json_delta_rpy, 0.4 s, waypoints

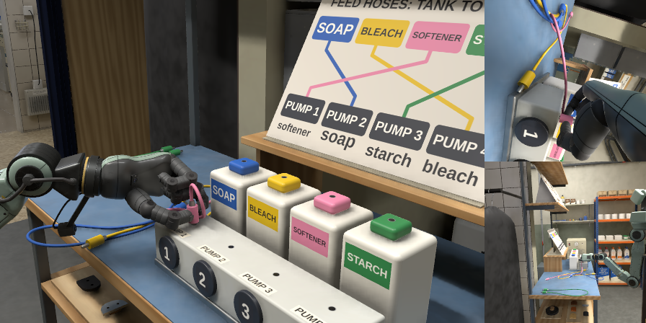R 594 225 99, 93 -16 -33, 22 97 14, 3, tips 21 40 127, 24 70 131, 8 54 76, -14 52 67. Base. Camera 904 -453 443, -31 89 -32, 94 33 0

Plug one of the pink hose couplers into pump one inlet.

{"arm": {"position": {"x": 0.3, "y": -1.8, "z": -15.4}, "rotation": {"roll": 1.7, "pitch": -0.1, "yaw": 0.0}, "grip": 0.00, "thumb": {"thumb_x": 4.0, "thumb_y": 21.0, "thumb_z": -10.0}, "index": {"index_x": 5.0, "index_y": -21.9, "index_z": -13.0}, "middle": {"middle_x": 0.0, "middle_y": 0.0, "middle_z": 0.1}, "ring": {"ring_x": 0.0, "ring_y": 0.0, "ring_z": 0.1}}}
